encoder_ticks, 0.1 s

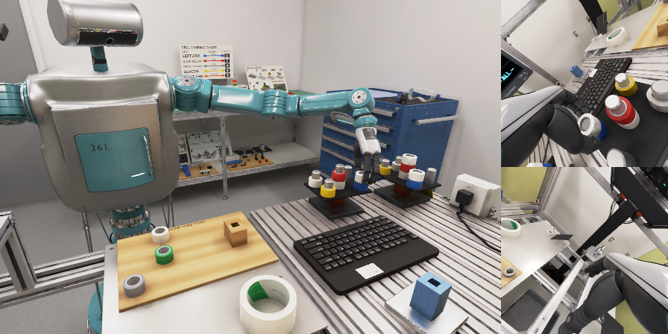R joints 125 47 -76 108 82 -96 60, 518 -203 339, 0 0 -100, 100 0 0, 96, tips 15 -12 123, 21 106 124, 4 106 125. L joints 70 69 -33 44 92 -78 -54, 521 637 115, 0 0 -100, -94 35 0, 47, tips 15 -15 125, 24 -77 125, 6 -78 126. Torso joints 223. Camera 1064 21 453, -84 39 -38, 43 90 0
3468,2585,1178,3282,2982,955,2728,96,15,-12,123,21,106,124,4,106,125,2840,2832,1674,2551,3097,1166,1433,47,15,-15,125,24,-77,125,6,-78,126,223

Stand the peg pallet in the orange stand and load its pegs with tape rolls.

3468,2585,1179,3282,2982,955,2728,96,15,-12,123,21,106,124,4,106,125,2846,2846,1677,2587,3094,1152,1464,48,15,-15,125,24,-77,125,6,-78,126,223
